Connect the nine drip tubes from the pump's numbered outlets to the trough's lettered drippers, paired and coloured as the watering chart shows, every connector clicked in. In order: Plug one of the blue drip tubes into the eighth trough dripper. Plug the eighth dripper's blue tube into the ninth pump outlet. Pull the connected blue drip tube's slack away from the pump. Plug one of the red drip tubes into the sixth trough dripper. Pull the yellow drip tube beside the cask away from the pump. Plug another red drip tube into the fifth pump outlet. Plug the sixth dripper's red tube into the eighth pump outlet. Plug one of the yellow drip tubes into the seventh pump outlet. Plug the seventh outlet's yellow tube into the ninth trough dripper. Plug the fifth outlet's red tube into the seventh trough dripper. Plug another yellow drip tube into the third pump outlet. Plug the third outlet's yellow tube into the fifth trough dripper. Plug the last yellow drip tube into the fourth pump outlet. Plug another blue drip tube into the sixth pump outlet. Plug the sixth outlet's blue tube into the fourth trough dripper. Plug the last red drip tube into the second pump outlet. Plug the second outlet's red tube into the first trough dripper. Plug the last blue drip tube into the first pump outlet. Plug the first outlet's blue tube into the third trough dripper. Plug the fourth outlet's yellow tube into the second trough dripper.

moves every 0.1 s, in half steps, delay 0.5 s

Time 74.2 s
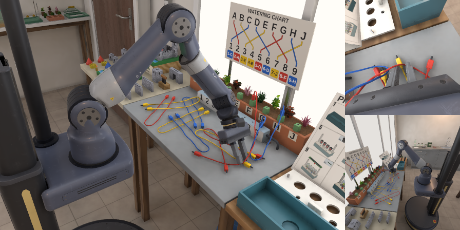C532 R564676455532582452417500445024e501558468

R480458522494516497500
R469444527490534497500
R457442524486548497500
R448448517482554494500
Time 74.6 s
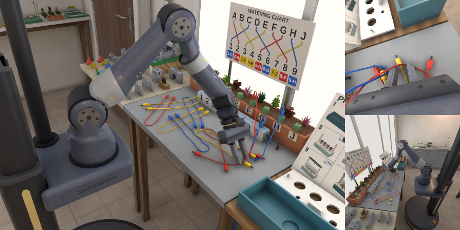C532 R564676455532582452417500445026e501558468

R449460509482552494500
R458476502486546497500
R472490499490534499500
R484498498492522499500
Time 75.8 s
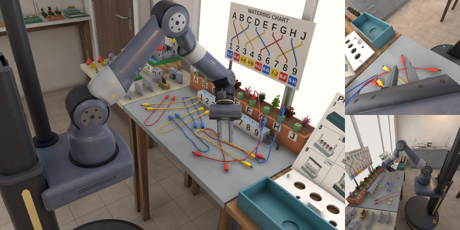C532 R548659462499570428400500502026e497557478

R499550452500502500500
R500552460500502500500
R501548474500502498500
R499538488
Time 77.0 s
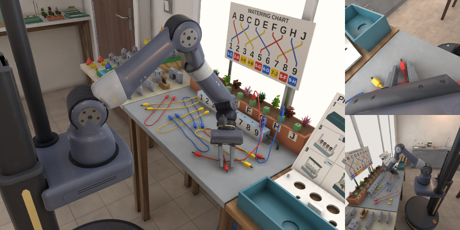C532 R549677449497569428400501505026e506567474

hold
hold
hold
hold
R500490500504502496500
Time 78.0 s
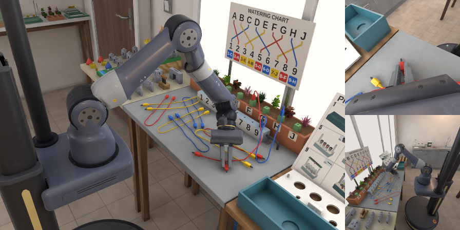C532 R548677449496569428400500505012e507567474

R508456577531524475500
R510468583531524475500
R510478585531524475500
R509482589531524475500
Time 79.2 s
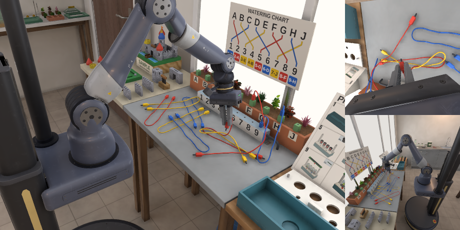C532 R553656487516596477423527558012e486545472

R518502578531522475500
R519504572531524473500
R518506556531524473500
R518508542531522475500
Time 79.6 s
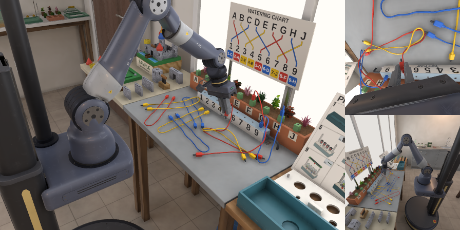C532 R555655505530595493438526574012e483545476

R517510530526520477500
R516508520524518480500
R511506511515510487500
R508502505507504495500
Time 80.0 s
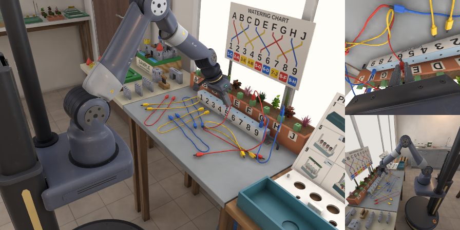C532 R560655525550586508459515590012e482547482

R504500502
hold
hold
R498502496
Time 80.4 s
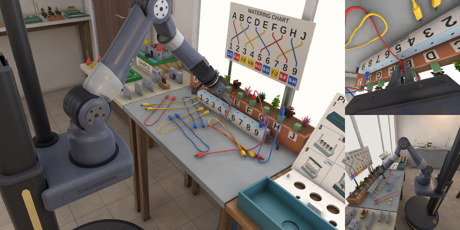C532 R564658533565574516474502597012e483551487

R498506496
R500510498
R500512498
R498514498
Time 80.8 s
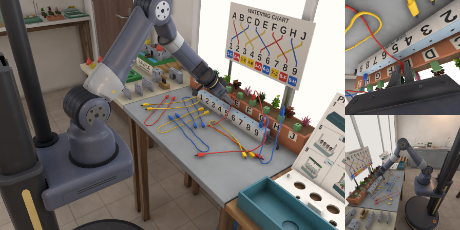C532 R565658534567572517476500597012e484552488

R498518498
R498524498
R498526498
R498526498
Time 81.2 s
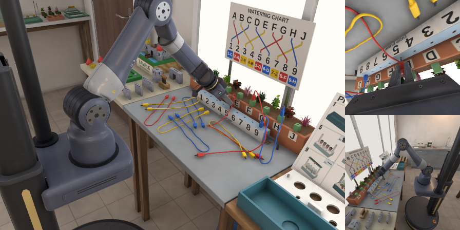C532 R565660534567572517476500597012e484552488

hold
hold
R498510498
R498504498500500504514
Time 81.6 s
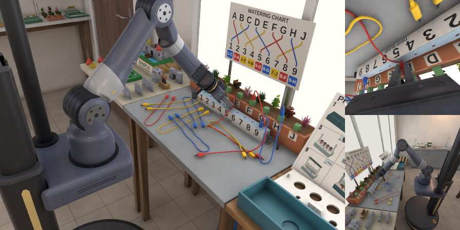C532 R565662534568572517476500597012e486554490

R498502498
hold
hold
hold
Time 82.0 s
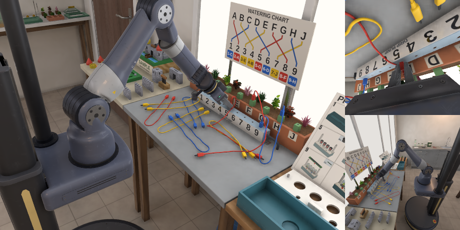C532 R565663534568571517476500597012e486555490

hold
R490488495
R481478490500500502500
R472472481497504510500
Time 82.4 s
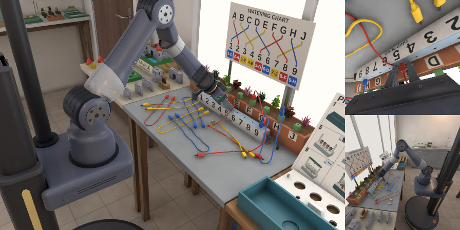C532 R565664534567572517476500597026e486555490

R468470475496508518500
R467470469496508524500
R467476452495510532500
R464482438494512538500
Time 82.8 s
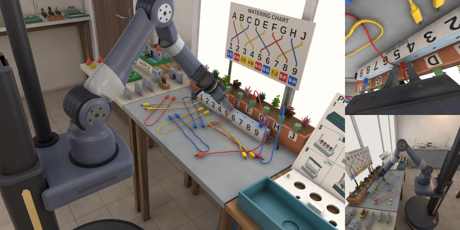C532 R563662533567573517476500597026e485554489

R465488428494512544500
R468494414493512550500
R471502405495510554500
R474506401494508556500
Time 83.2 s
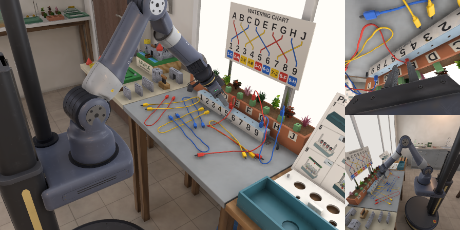C532 R558657529559580512480500598026e480547485

R476510399494504556500
R478512401496502556500
R480514403496498556500
R483514410495494554500
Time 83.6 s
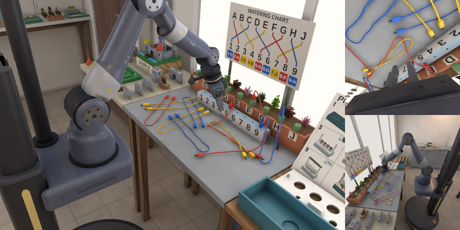C532 R550654510527596503490500600026e480542476

R486514418492490556500
R488514435491488553500
R489514447491486549500
R492512459491486545500
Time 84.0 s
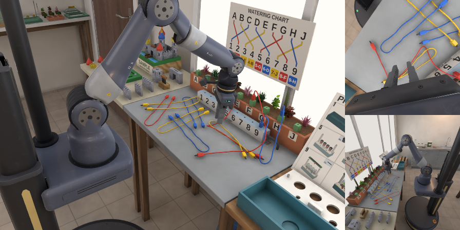C532 R545656490486599500493499600026e489546467

R494510475492488535500
R495510485494492523500
R497506494495496512500
R498502498497498506500
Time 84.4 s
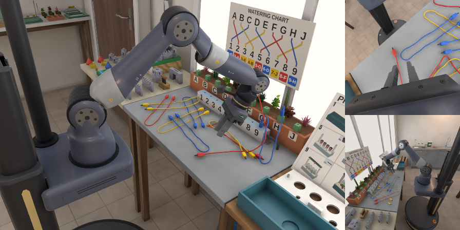C532 R542659474449585492485499599026e503558462

R498500500
hold
hold
R488504497
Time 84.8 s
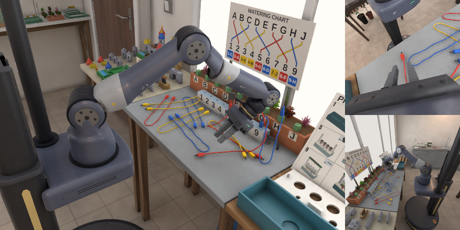C532 R542661469432572485477499597026e513572463

R475512493
R459520488
R449530487500498498500
R447540487
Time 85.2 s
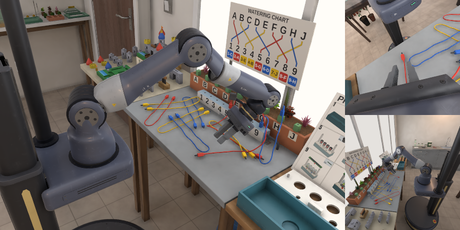C532 R541662469430570483477500597026e514574463

R455544489
R473542493
R486536497
R496524498
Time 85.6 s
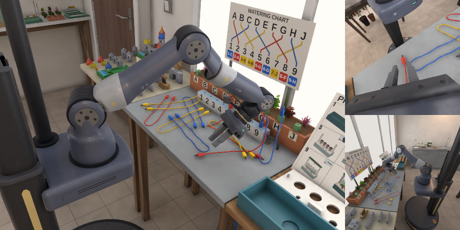C532 R537665468430570483477500597026e513572463

R498512498
hold
R498502500
R498502500500500500474
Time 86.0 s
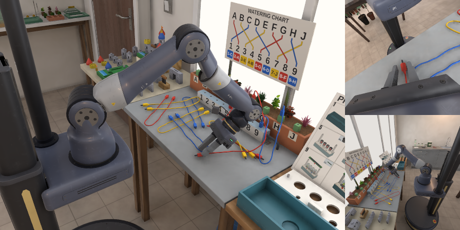C532 R527675465431570483476500597026e512571463

hold
hold
hold
hold
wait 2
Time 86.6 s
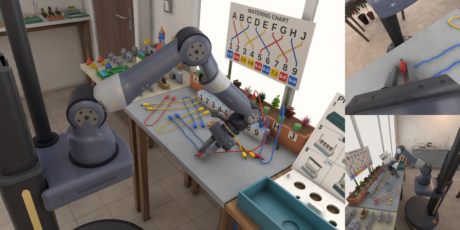C532 R527677465430570483476500597026e513573463

hold
hold
hold
R498488498503498494500
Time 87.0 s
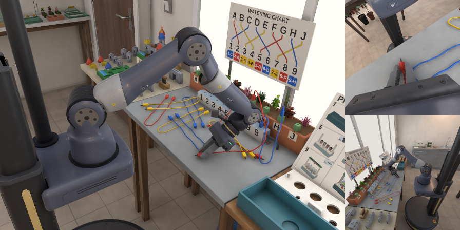C532 R527677466430570483476500597017e514573463

R500472500505496488500
R506448505512494477500
R515432512518492466500
R530428523520490460500
R547434535522488460500
R564444547522488460500
R571458551520490460500
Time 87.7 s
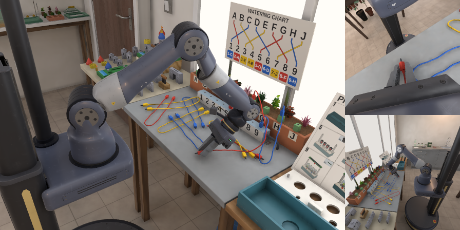C532 R527674466435574484474498596017e511569463

R573472554522490460500
R577478556522488458500
R577484556522488458500
R581488558522490458500
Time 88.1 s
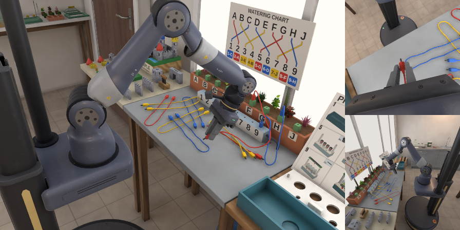C532 R536659472462592493464492593017e497551461

R579496556522490458500
R579504556522488458500
R573510552522488458500
R564516545522490458500
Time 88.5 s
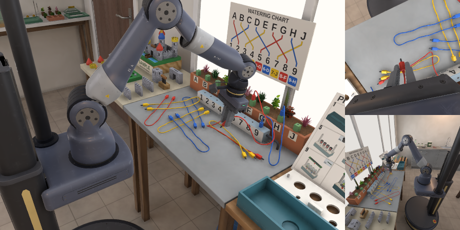C532 R550653482487599504455490589017e492546461

R553520537524490458500
R541520530522488460500
R528516517518490466500
R519514510515494471500
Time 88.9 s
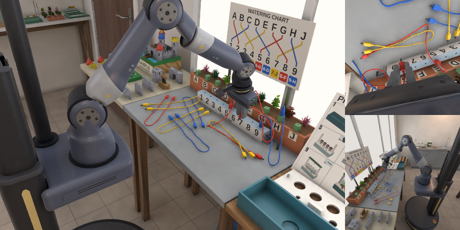C532 R570652497520595523444492582017e492547463

R514510505510496481500
R508506501505498490500
R504502500
hold
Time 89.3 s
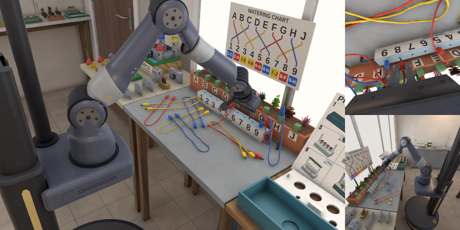C532 R581656505544580540435497576017e496551464

hold
hold
R498504502
R498510502
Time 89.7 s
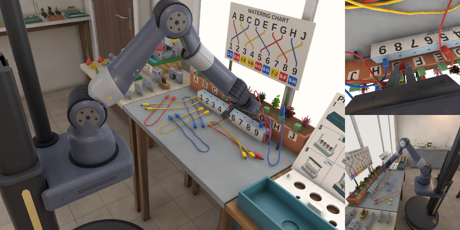C532 R584658506552572546433500574017e498553464

R498512500
R498512498
R498514498
R496518500
R496524500
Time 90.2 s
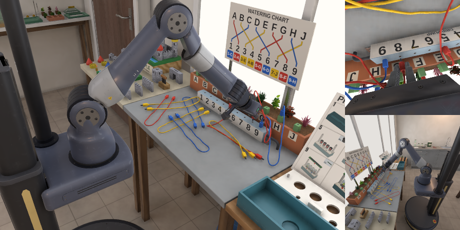C532 R584659506552572546433500574017e499554464

R496528500
R496526500
R496518500
hold
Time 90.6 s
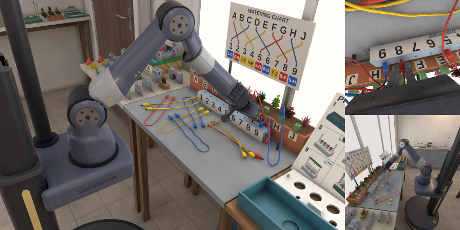C532 R584662506552572546433500574017e500555464

hold
R496510500
R496504500498500504510
R496502500498500502509
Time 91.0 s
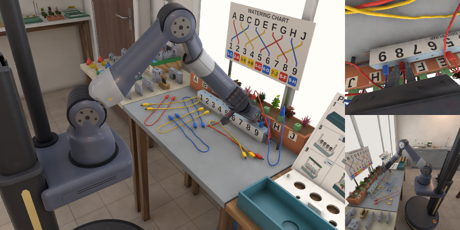C532 R584663506553571547433501574017e502557464

hold
hold
hold
hold
R496494496
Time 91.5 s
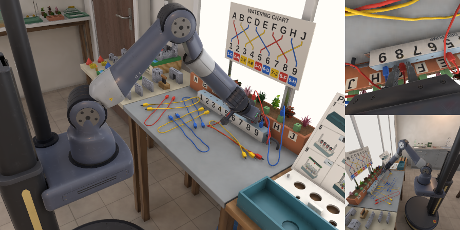C532 R584664506552572546433500574027e501557464

R493488491
R485480486
R480474484
R476470479
R476468478498498502500
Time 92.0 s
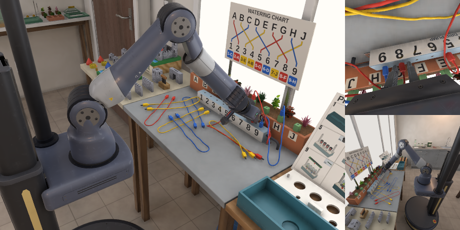C532 R583664507552572546433501574026e501557465

R478472482489490505500
R481478484479482508500
R483480484475478510500
R480478480469476511500
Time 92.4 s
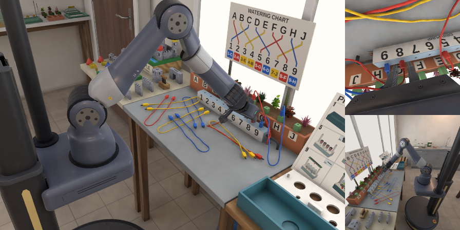C532 R581661505552572546433501574026e498553463

R476476476460470514500
R473476471454468514500
R473478465452468513500
R476488463450468513500
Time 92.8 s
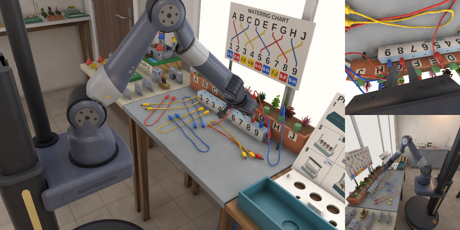C532 R577655501548576545429503571026e493548460

R478504460448470513500
R482520464448474513500
R489532469446476513500
R494538475446478513500
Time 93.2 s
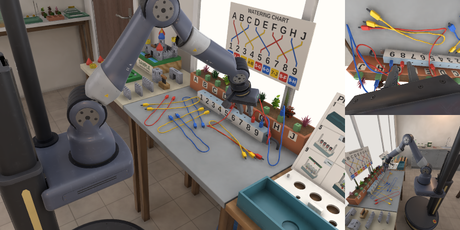C532 R572649495531591528414514550026e489544461

R496538481446480513500
R497532486444484515500
R499526490444488517500
R499522492448492515500
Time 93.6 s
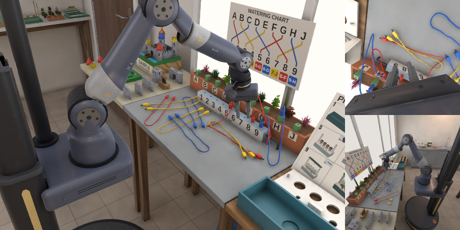C532 R567650487519598497405519523026e490546465

R499516494454494514500
R498510498465496513500
R498506500477498508500
R498502498487498505500
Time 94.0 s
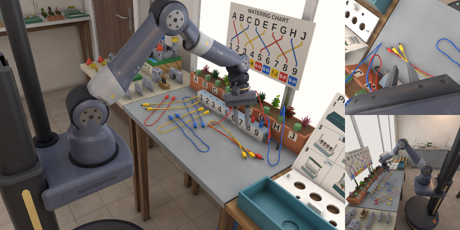C532 R567657483512591460401514502026e497556476

hold
hold
R499506488502500500496
R498512476
